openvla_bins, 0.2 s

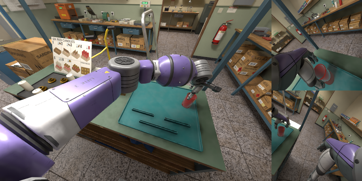R 503 143 144, 0 70 72, 55 -60 58, 96, tips 15 -12 123, 21 106 124, 4 106 125, -13 107 122. L 334 22 533, 0 69 72, -75 47 -46, 68, tips 15 -5 124, 23 -88 125, 6 -88 125, -10 -41 66. Base. Camera 509, 0 -70 -72

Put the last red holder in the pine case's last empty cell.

128 128 128 128 128 128 255 128 128 128 128 128 128 128 128 128 128 128 128 128 136 136 128 128 128 182 128 128 128 128 128 128 128 128 128 128 128 128 128 128 128
